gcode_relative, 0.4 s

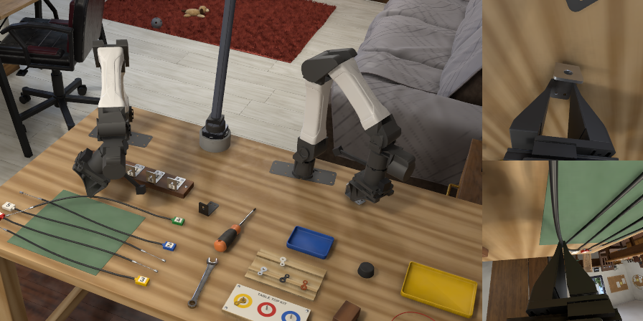R 405 -229 46, 17 -61 -77, 96 28 0, 3. L 141 470 18, -1 -2 -100, -79 62 0, 29. Camera 1600 467 1153, -79 -19 -59, -26 96 5

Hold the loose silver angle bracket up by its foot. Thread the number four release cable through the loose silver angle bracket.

T1 G91 G1 X12.6 Y8.7 Z85.3 A4.1 B-9.2 C1.2 S0.0
T2 G91 G1 X3.8 Y2.0 Z27.3 A0.4 B-1.0 C0.6 S19.0
